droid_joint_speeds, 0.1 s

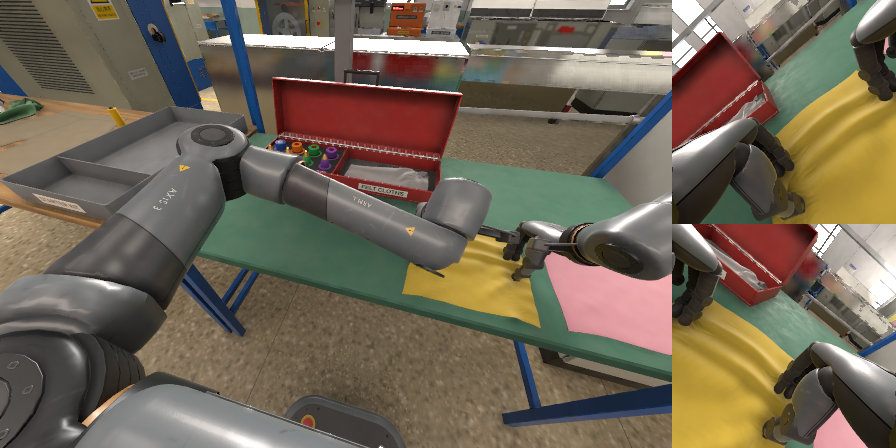R joints 58 106 -60 123 -105 48 -133, 498 -283 17, 3 1 -100, 100 -3 3, 34, tips 17 6 123, 24 55 125, 6 59 125, -13 40 67. L joints 90 33 -84 115 52 -86 104, 505 -104 16, 1 0 -100, -100 1 -1, 30, tips 17 -7 123, 24 -53 124, 6 -54 124, -13 -41 62. Torso joints 461. Base. Head 14 46. Camera 127 20 418, 68 17 -72, 25 -97 0

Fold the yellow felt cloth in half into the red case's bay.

[0.01, -0.07, 0.01, -0.08, 0.01, 0.03, -0.04, 0.68, 0.000, 0.000, 0.000, 0.000, 0.000, 0.000, 0.000, 0.000, 0.000, 0.000, 0.000, 0.000, -0.01, 0.01, 0.03, -0.07, 0.11, 0.03, -0.11, 0.73, 0.000, 0.000, 0.000, 0.000, 0.000, 0.000, 0.000, 0.000, 0.000, 0.000, 0.000, 0.000, 0.001, 0.000, 0.000, 0.00, 0.00, 0.00]
